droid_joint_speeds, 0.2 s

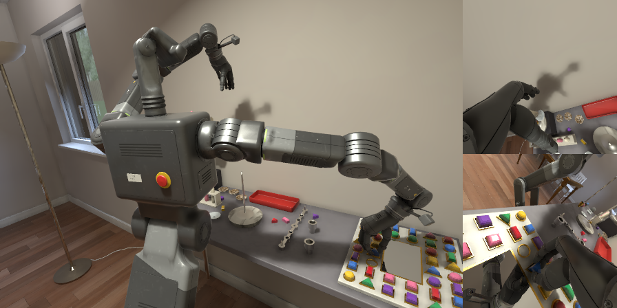R joints 40 81 -86 49 138 -85 -153, 186 -630 33, 0 0 -100, -23 97 0, 13, tips 14 30 125, 24 59 125, 6 56 125, -10 43 56, -22 42 51. L joints 128 4 -77 75 88 -103 72, 419 -66 591, 0 0 -100, -100 0 0, 96, tips 15 12 123, 21 -106 124, 4 -106 125, -13 -107 122, -28 -104 102. Torso joints 376. Base. Camera -577 -461 608, 89 36 -29, 35 -93 -9

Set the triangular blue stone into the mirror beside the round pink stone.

[0.01, 0.02, 0.00, 0.03, -0.01, 0.00, 0.01, 0.71, 0.005, -0.020, -0.001, 0.000, 0.035, -0.001, 0.000, 0.052, -0.002, -0.001, -0.007, 0.020, -0.003, -0.001, 0.008, 0.00, 0.00, 0.00, 0.00, 0.00, 0.00, 0.00, 0.00, 0.000, 0.000, 0.000, 0.000, 0.000, 0.000, 0.000, 0.000, 0.000, 0.000, 0.000, 0.000, 0.000, 0.000, 0.000, 0.000, 0.000, 0.000, 0.00]
